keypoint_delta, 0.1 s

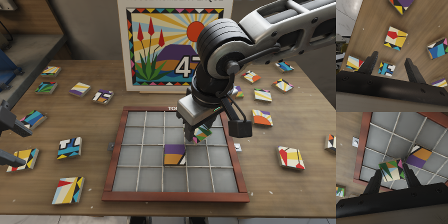R 75 321 190, 1 100 0, -83 0 -56, 51. L -333 320 145, 1 100 0, -33 0 94, 66. Base. Head -1 53. Camera 387, 0 80 61, 100 0 0

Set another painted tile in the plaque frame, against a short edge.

R452499487501501488500501512 L454501484511500504483500497 B500500500
